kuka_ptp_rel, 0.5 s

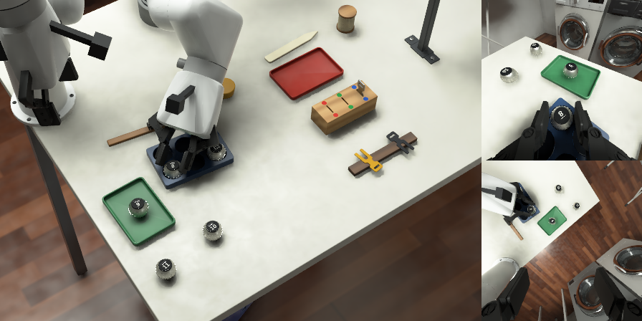R joints -35 -51 10 145 17 76 -76, 331 -399 313, 22 5 -97, 69 -71 12, 89. L joints 102 43 -40 114 166 28 -141, 355 -227 42, 40 -75 -53, -88 -47 0, 38. Camera 1096 -679 1197, -46 37 -81, 63 77 0

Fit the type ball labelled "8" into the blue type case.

L: PTP_REL {A1 0.41, A2 -2.01, A3 -0.51, A4 0.32, A5 -1.25, A6 -1.38, A7 0.20}
L: GRIP(48.3)
